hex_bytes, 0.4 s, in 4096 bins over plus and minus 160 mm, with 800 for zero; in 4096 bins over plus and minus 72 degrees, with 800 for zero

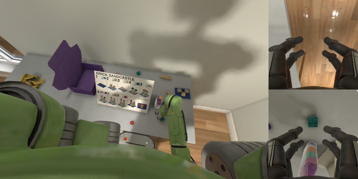R 209 798 202, 1 100 0, -94 1 -33, 46, tips 18 -31 147, 18 31 147, -18 31 147, -18 -31 146. L -496 661 29, 0 100 0, -17 0 -98, 46, tips 18 31 147, 18 -31 147, -18 -31 147, -18 31 147. Base. Camera 882, 0 89 45, 100 0 0

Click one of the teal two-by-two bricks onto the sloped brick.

7F98008DD7FA7FE801A328008008008008008008008008008008008007FE806801800800800A2C800800800800800800800800800800800800800800800
